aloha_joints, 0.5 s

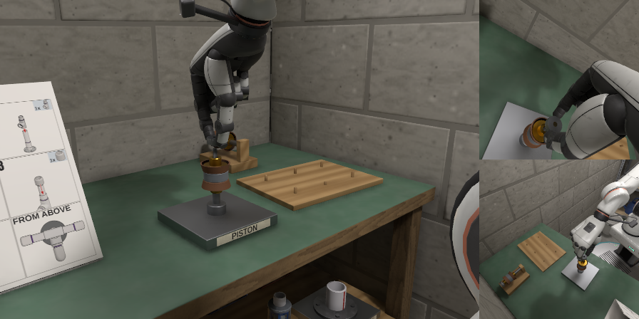R joints -5 -2 117 -3 32 -15, 605 78 931, 0 1 -100, 99 14 1, 13, tips 22 42 176, 22 88 178, 9 64 89, -14 60 80, -31 59 73. Torso joints 385. Base. Camera -91 280 1095, 90 -32 -28, -34 -94 -1
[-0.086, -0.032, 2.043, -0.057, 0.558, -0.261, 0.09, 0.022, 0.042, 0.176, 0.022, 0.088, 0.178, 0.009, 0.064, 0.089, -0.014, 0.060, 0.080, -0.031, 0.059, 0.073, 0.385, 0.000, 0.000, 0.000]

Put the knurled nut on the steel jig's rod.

[-0.086, -0.020, 2.057, -0.044, 0.527, -0.259, 0.00, 0.022, 0.052, 0.174, 0.024, 0.078, 0.175, 0.009, 0.064, 0.090, -0.015, 0.061, 0.079, -0.030, 0.059, 0.073, 0.385, 0.000, 0.000, 0.000]
